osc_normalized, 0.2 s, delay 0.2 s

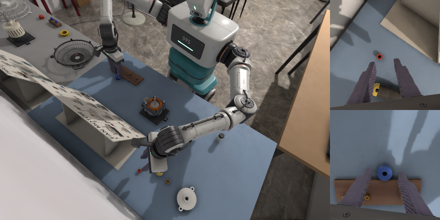R 432 -232 991, 0 0 -100, 0 -100 0, 56. L 661 262 1027, 24 -19 -95, -61 -79 1, 38. Base. Camera 757 398 1715, -41 -32 -85, -70 71 8

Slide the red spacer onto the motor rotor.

[0.000, 0.000, 0.000, 0.000, 0.000, 0.000, 0.12, 0.027, -0.006, -0.059, 0.002, -0.008, -0.011, 0.40, 0.000, 0.000, 0.000]
